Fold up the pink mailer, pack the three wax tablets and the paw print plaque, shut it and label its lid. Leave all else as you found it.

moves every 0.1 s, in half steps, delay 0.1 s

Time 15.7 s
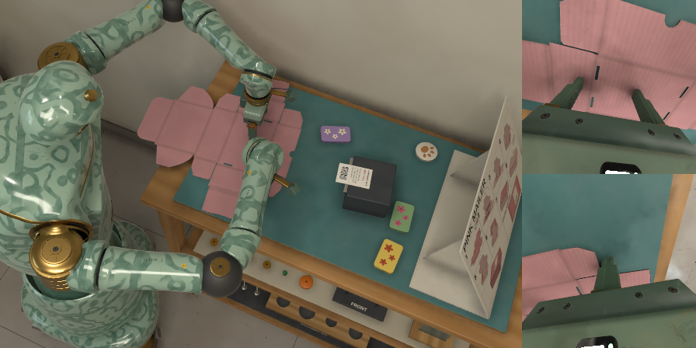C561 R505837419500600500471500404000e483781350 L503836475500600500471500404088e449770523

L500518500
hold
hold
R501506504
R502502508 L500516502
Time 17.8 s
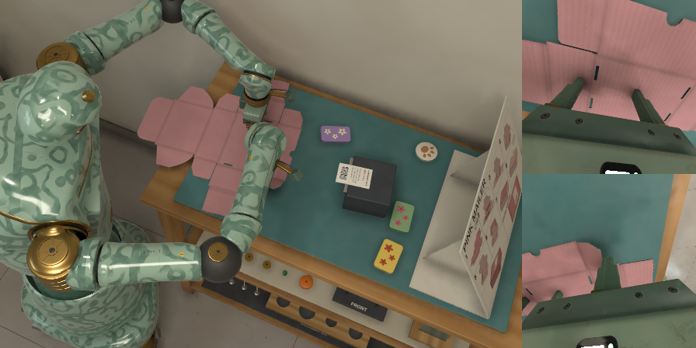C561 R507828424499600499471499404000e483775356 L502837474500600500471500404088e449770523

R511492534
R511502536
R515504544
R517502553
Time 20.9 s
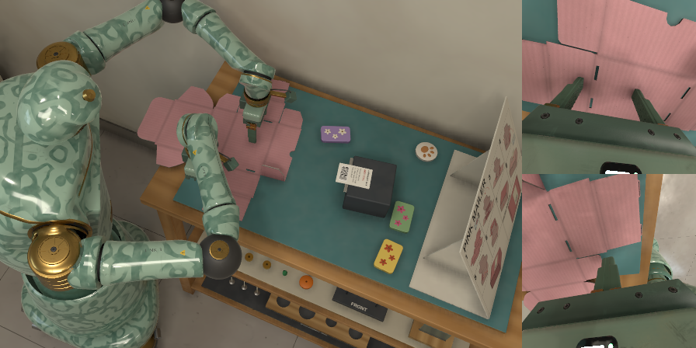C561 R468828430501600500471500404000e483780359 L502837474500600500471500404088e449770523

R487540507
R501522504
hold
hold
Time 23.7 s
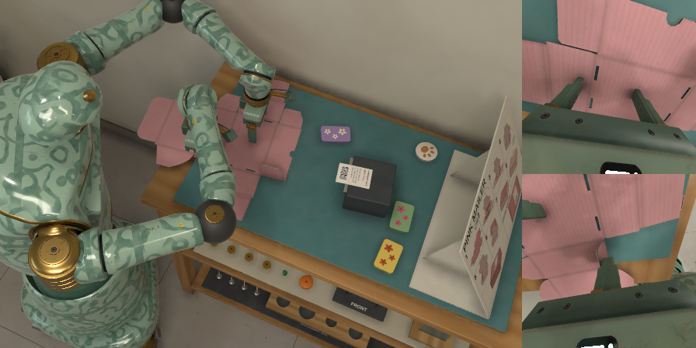C561 R468826450500600499471499404000e480778377 L503837474500600500471500404088e450770523

R512540538
R508542525
R505532513
R503518505
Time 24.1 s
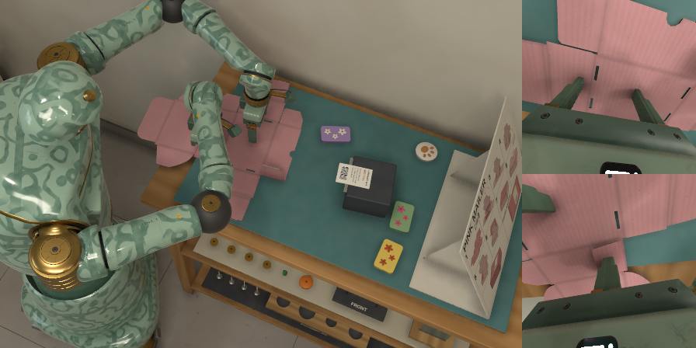C561 R470834457500600500471499404000e477782384 L503837474500600500471500404088e450770523

R502508501
hold
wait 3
R500502500
R500476498
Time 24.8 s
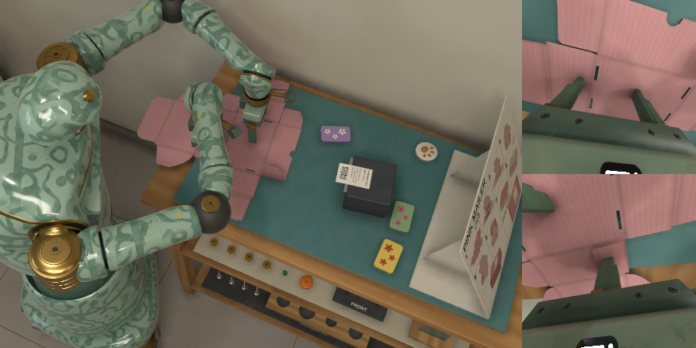C561 R471834457500600500471500404000e477783385 L503837474500600500471500404088e449770523

R498444490 L500512502
R493426471 L499496504
R495430454500500500540 L497476513500502500460
R530454462500500500540 L485454533500502500460
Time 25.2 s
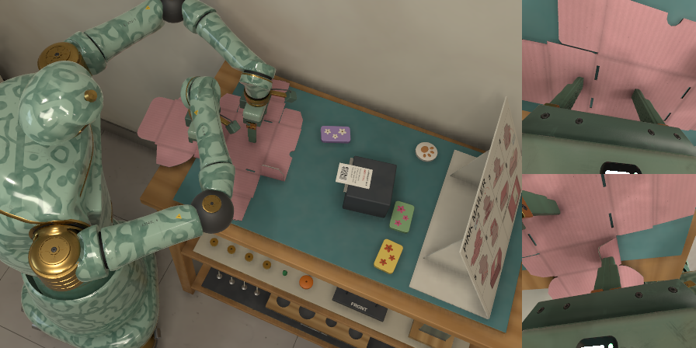C561 R470824453500600500471500404000e478777382 L503836475500600500471500404083e449770523

R571480478500500500540 L472446552500500500460
R602502489498502500540 L461466574500500500460
R608520494498500500533e500508498 L455490583500500500460
R583554496500500500500 L448500589500500500488
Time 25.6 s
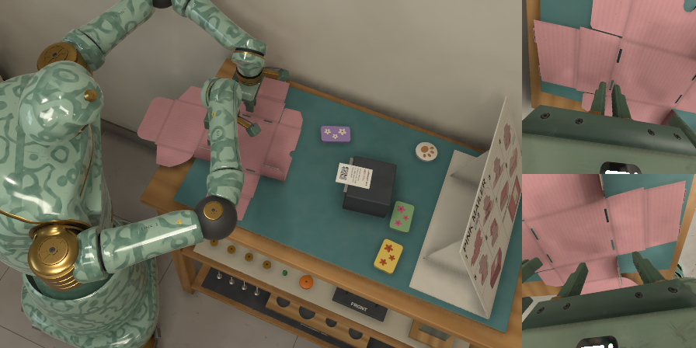C561 R485820449500600500471500404088e480772376 L497828487500600500471500404000e442765531

R547586499 L449506585
R518576500 L456526573
R504548501 L468544555
R500528500 L481546530
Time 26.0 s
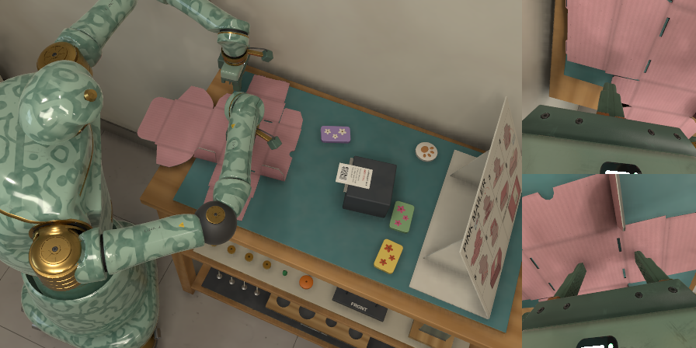C561 R494834448499600500471500404088e480780377 L488832504501600500471500404000e427767542

R498522499 L491536506
R500516498 L497520497
hold
hold
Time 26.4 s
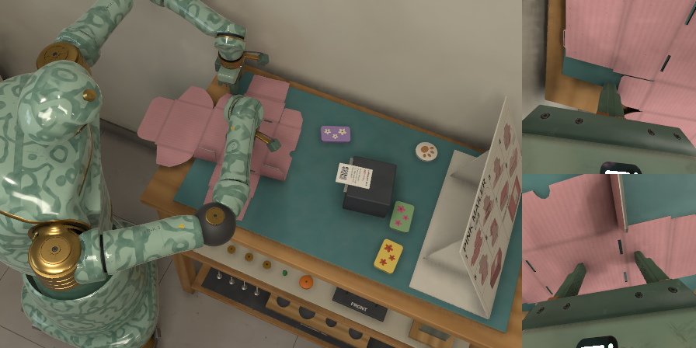C561 R494836449500600500471500404088e480782377 L486838506501600500471500404000e425770544

R500518498 L500502498
L499502494
R500520500 L497502488
L496502483
L497502486
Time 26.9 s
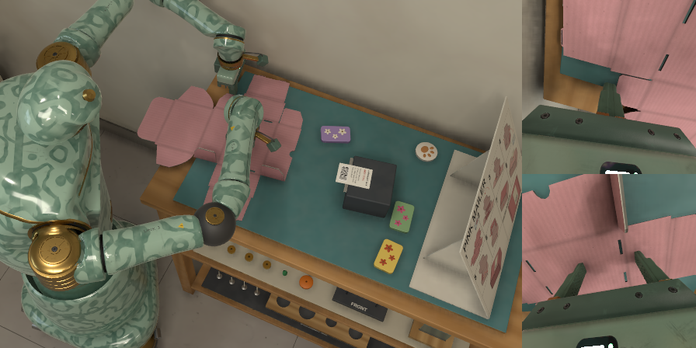C561 R494836449500600500471500404088e480782377 L485838504500600500471500404000e425770544

L500502490
L500500490
L499496488
L499490488
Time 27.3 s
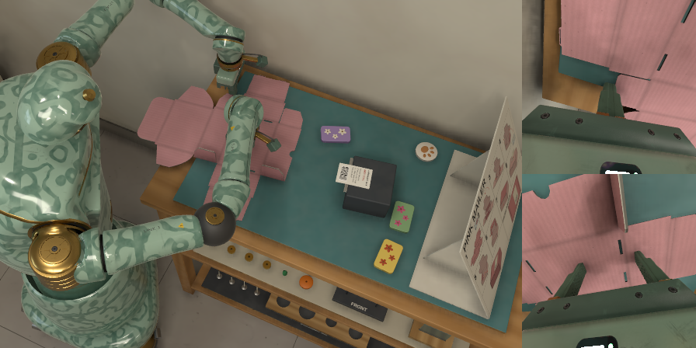C561 R494836449500600500471500404088e480782377 L485838504501600501471501404000e425770543

L499486486
L498484484
L496482483
L498480484
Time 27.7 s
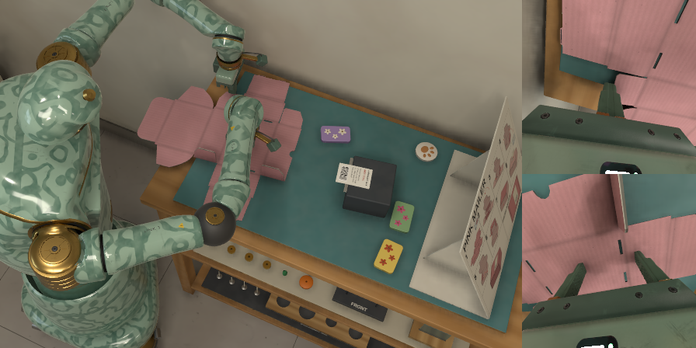C561 R494836449500600500471500404088e480782377 L485835503501600501471502404000e425769543

L495480481
L494480477
L493480473
L492482469
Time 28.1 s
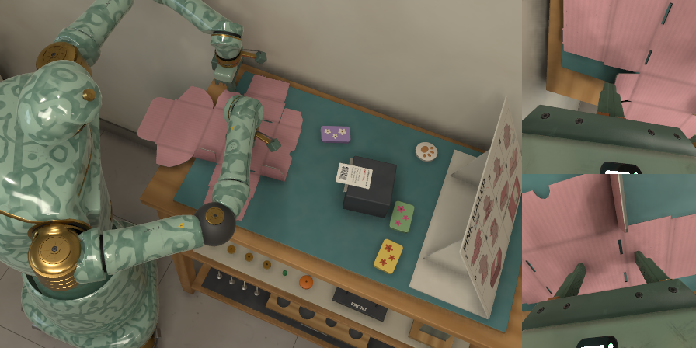C561 R494836449500600500471500404088e480782377 L484830501501600501471502404000e425767543

L492486467
L491496465
L494500467
R500520498 L489500457
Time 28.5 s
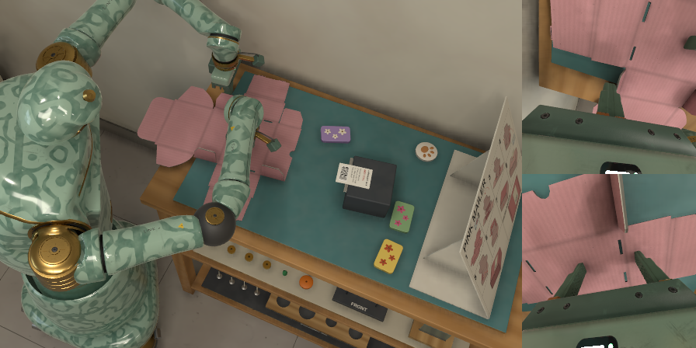C561 R494836449500600500471500404088e480782377 L482827495501600501471501404000e427766542

L485502448
L484514446
L488528451
L491538463
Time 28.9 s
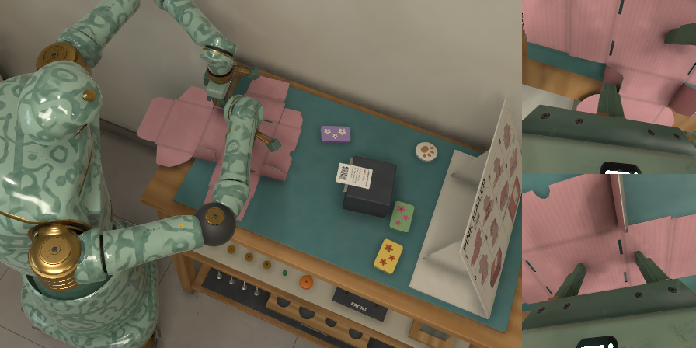C561 R494836449500600500471500404088e480782377 L479829485501600500471501404000e431766540

L494542477e516514490
L497532486
L501520496
hold
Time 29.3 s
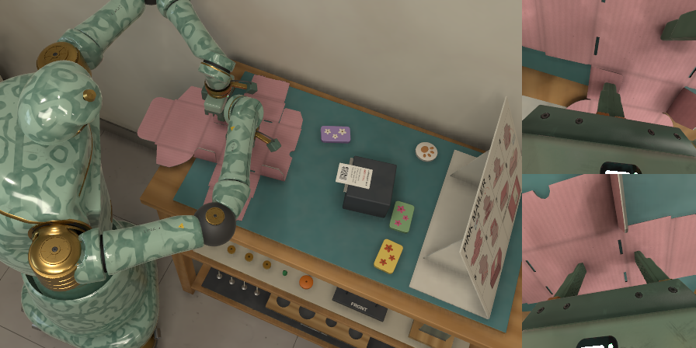C561 R494836449500600500471500404088e480782377 L478835481501600500471500404000e434769538

hold
L500508500
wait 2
L500504500
L501478504
L504446509
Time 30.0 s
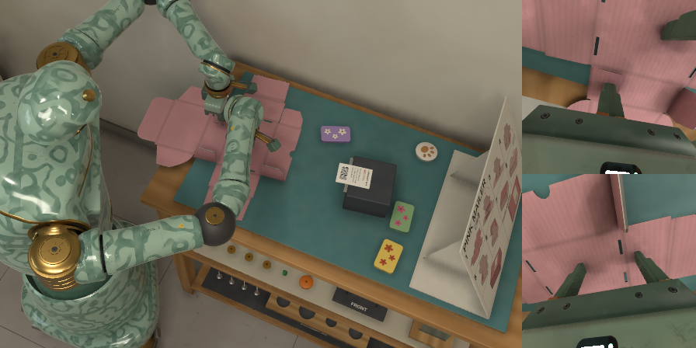C561 R494836449500600500471500404088e480782377 L478835480500600500471500404000e434769538

L512426530
L520432549
L545458563
L572484566
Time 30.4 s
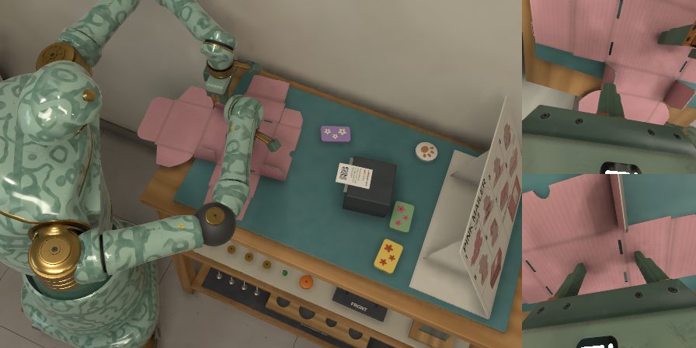C561 R494836449500600500471500404088e480782377 L481822488501600500471500404000e430764540

L592500562
L598508548
L605516523
L609522498
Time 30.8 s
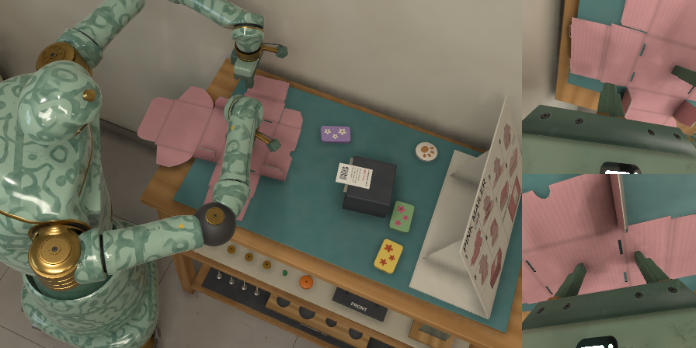C561 R494836449500600500471500404088e480782377 L500822499500600499471499404000e435763536

L609526483
L608530477
L590546482
L570562484
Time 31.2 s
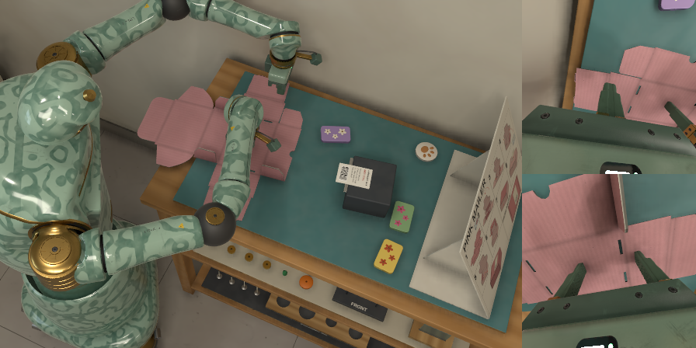C561 R494836449500600500471500404088e480782377 L521827495499600499471499404000e451765521

L541558490
L516542492
L503524495
hold
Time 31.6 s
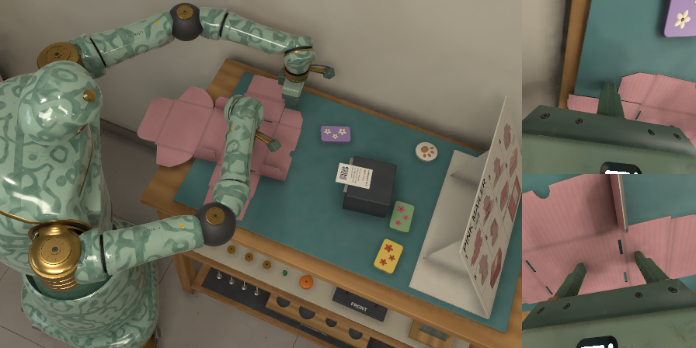C561 R494836449500600500471500404088e480782377 L528837493500600499471499404000e458772510

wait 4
L502502500
hold
L502502500
L502502501
hold
hold
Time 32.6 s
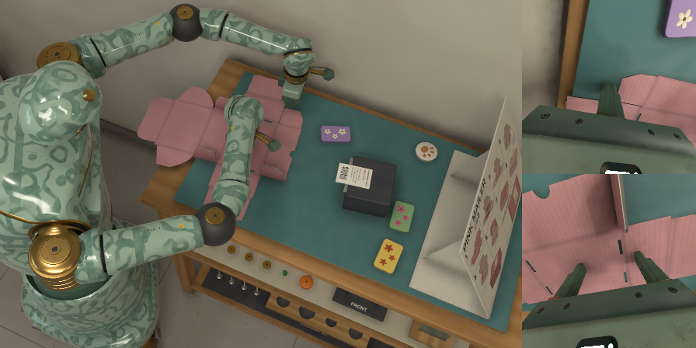C561 R494836449500600500471500404088e480782377 L528838493500600500471500404000e458773510

L500502498
L499502494
L497502488
L498502484
L499502488
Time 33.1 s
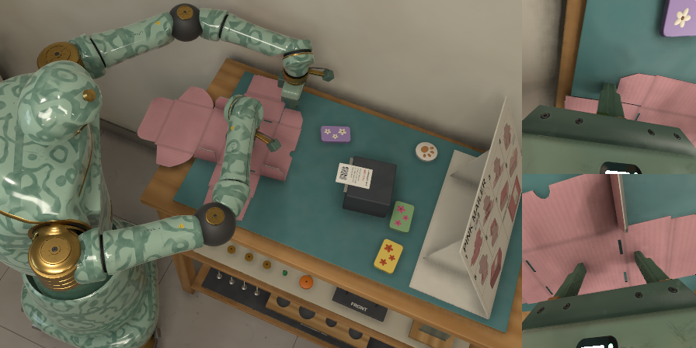C561 R494836449500600500471500404088e480782377 L528838492500600500471500404000e458773510

hold
L499498494500500500500
L499494494
L498490492
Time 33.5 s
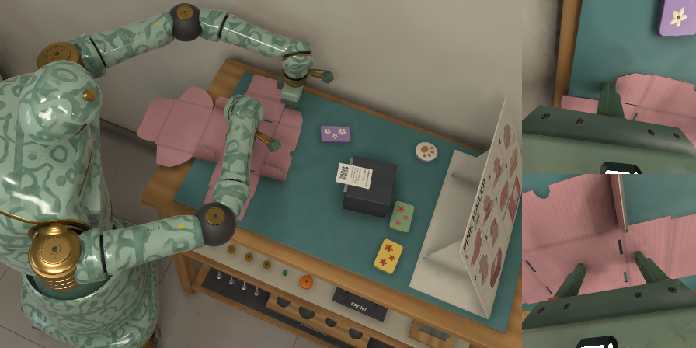C561 R494836449500600500471500404088e480782377 L527838491501600500471501404000e458773511

L498488492
L498486490
L497484488
L496480484
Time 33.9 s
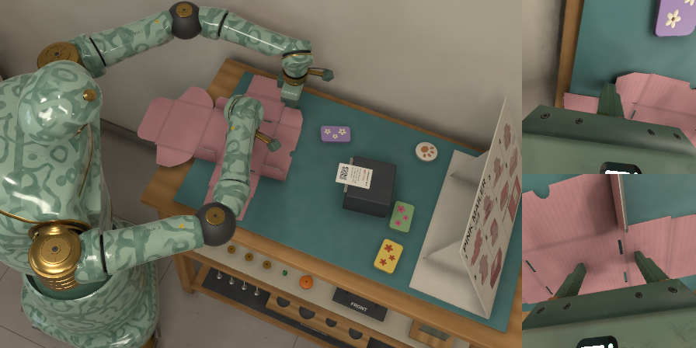C561 R494836449500600500471500404088e480782377 L527835491501600501471501404000e458771511

L495480481
L494480477
L494480475
L492482469
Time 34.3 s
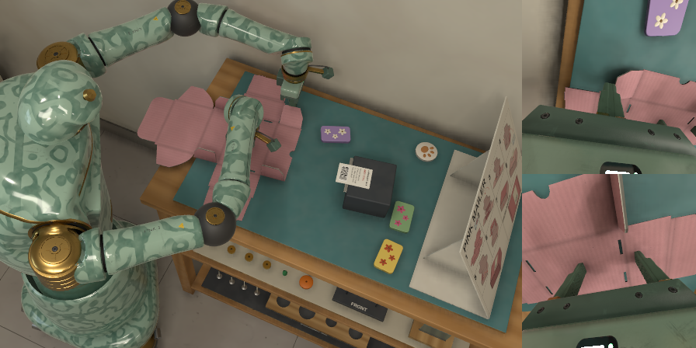C561 R494836449500600500471500404088e480782377 L527831489501600501471502404000e457768511

L492486467
L491494465
L491504463
L488508453
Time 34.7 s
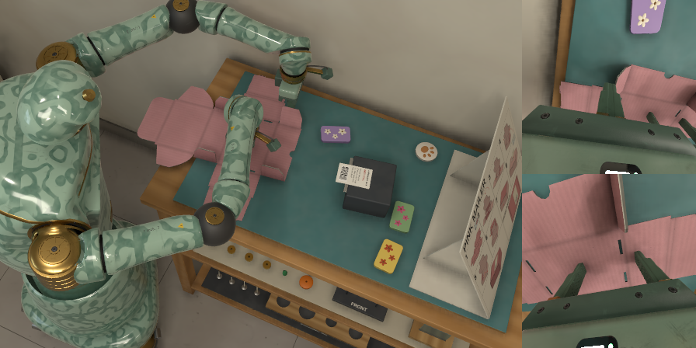C561 R494836449500600500471500404088e480782377 L525826484501600501471501404000e457766510

L484504446
L484514446
L487528450
L491540463
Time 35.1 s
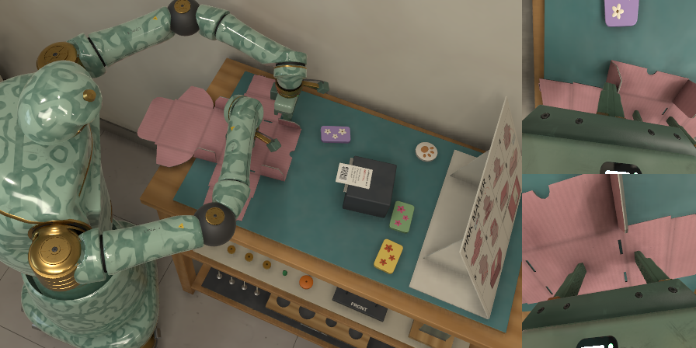C561 R494836449500600500471500404088e480782377 L522828473501600500471501404000e458767509

L494542477
L497534488
L501520496
hold
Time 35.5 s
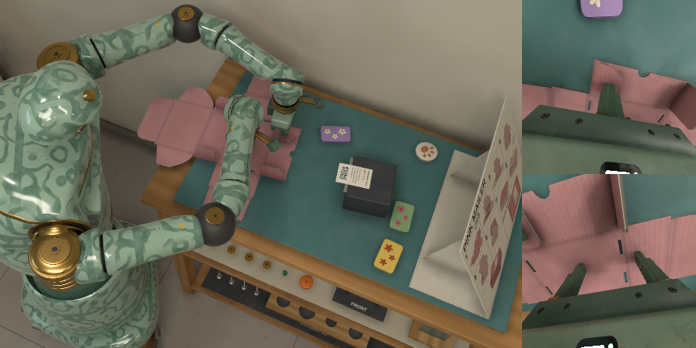C561 R494836449500600500471500404088e480782377 L520836468501600500471500404000e460771507

L502508500
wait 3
L500502500
L501476504
L502446510
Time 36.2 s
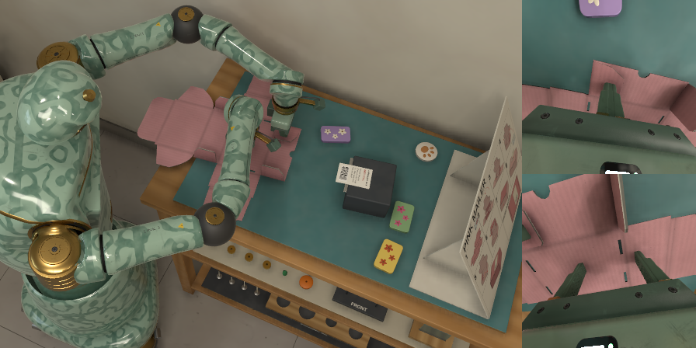C561 R494836449500600500471500404088e480782377 L520836468500600500471500404000e460771507

L510426531
L521432544
L550456529
L573484502
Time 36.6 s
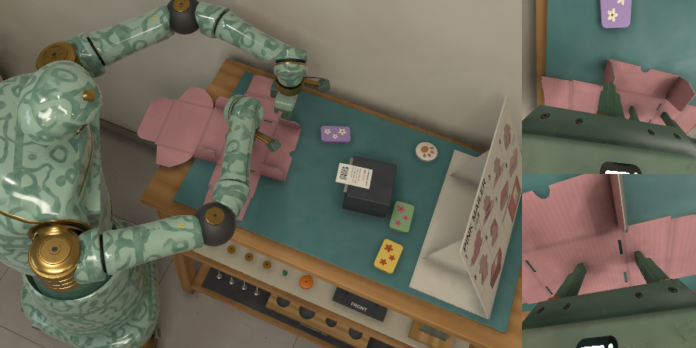C561 R494836449500600500471500404088e480782377 L523822474501600500471500404000e458764508

L557514490
L524534496
L502536501
L494530501
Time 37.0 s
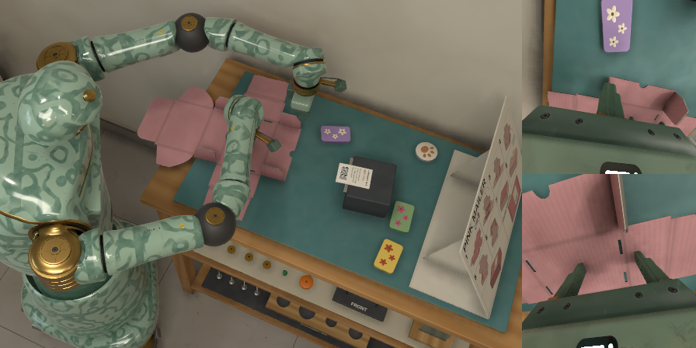C561 R494836449500600500471500404088e480782377 L532825473500600500471500404000e463766496

L490510502
L483496506
L475490508
L470488512
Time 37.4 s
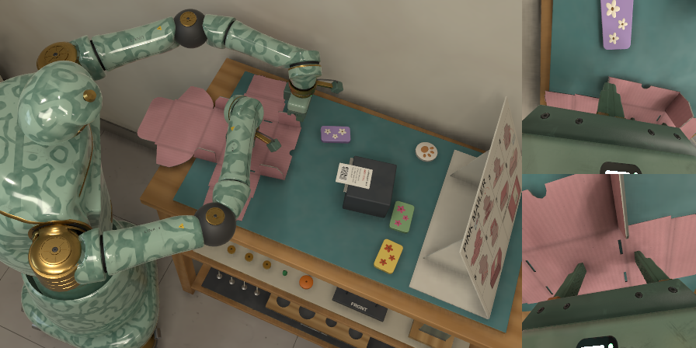C561 R494836449500600500471500404088e480782377 L530825473502600500470500404000e462766499

L464490511
L458494513
L452500514
L451506517
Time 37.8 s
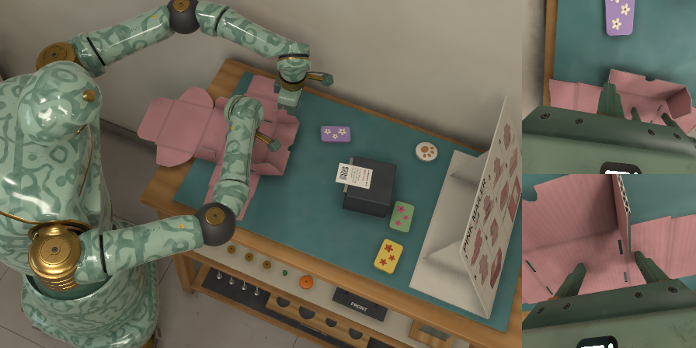C561 R494836449500600500471500404088e480782377 L524820475502600500471501404000e459763507

L449512517
L449516517
L454520516
L460520512
